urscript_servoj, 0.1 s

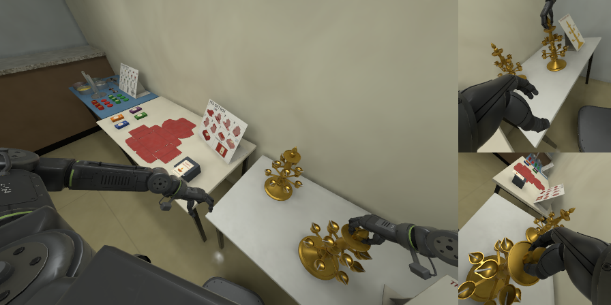R joints 87 85 -116 114 96 -30 -31, 406 -324 1042, -2 -2 -100, 66 75 -3, 21, tips 13 22 104, 20 55 105, 6 56 105, -8 34 49, -18 33 44. L joints 78 78 -118 125 95 -24 -14, 323 199 1024, -26 -22 -94, -64 77 0, 50, tips 13 -8 105, 20 -70 105, 5 -71 105, -8 -34 55, -18 -33 50. Torso joints 913. Base. Camera 128 27 1585, 66 22 -72, 32 -95 0
servoj([1.5116, 1.4900, -2.0279, 1.9904, 1.6733, -0.5311, -0.5346]) # right
rq_move(189) # right
set_thumb([0.013, 0.022, 0.104]) # right
set_index([0.020, 0.055, 0.105]) # right
set_middle([0.006, 0.056, 0.105]) # right
set_ring([-0.008, 0.034, 0.049]) # right
set_little([-0.018, 0.033, 0.044]) # right
servoj([1.3621, 1.3676, -2.0578, 2.1865, 1.6622, -0.4176, -0.2479]) # left
rq_move(97) # left
set_thumb([0.013, -0.008, 0.105]) # left
set_index([0.020, -0.070, 0.105]) # left
set_middle([0.005, -0.071, 0.105]) # left
set_ring([-0.008, -0.034, 0.055]) # left
set_little([-0.018, -0.033, 0.050]) # left
set_torso([0.913])
set_base([0.000, 0.000, 0.0000])

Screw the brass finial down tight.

servoj([1.4675, 1.5278, -2.0250, 2.1414, 0.8983, -0.5205, 0.5336]) # right
rq_move(235) # right
set_thumb([0.014, 0.038, 0.100]) # right
set_index([0.019, 0.046, 0.103]) # right
set_middle([0.005, 0.049, 0.102]) # right
set_ring([-0.009, 0.034, 0.047]) # right
set_little([-0.018, 0.034, 0.044]) # right
servoj([1.3629, 1.3668, -2.0576, 2.1869, 1.6598, -0.4182, -0.2442]) # left
set_little([-0.017, -0.033, 0.050]) # left
set_base([0.000, 0.000, -0.0005])
